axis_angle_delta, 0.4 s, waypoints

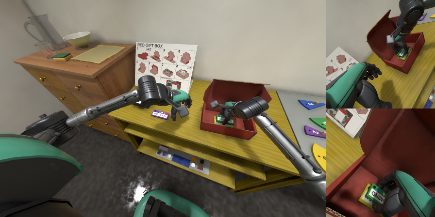R 579 -96 755, 1 0 -100, 100 7 1, 34, tips 15 21 124, 21 70 125, 4 71 125, -12 69 122, -27 68 109. L 470 100 860, 10 -6 -99, -91 41 -11, 75, tips 15 -2 124, 21 -92 126, 4 -91 126, -12 -92 122, -27 -93 107. Base. Camera 169 33 1222, 60 30 -74, 37 -92 -8

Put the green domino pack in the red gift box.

right position: 0.1 -0.1 0.0; gripper: 2.1; thumb: 0.0 0.1 0.0; index: 0.0 -0.1 0.0; middle: 0.0 -0.2 0.0; ring: 0.0 -0.1 0.0; little: 0.0 0.1 0.0
left position: 1.5 3.9 -0.7; rotation: 0.05 0.23 0.97 7.7; gripper: 7.7; thumb: 0.0 0.0 0.0; index: 0.0 0.0 0.0; middle: 0.0 -0.2 0.0; ring: 0.0 0.0 0.0; little: -0.1 -0.1 0.0
base: 0.0 0.0 0.0
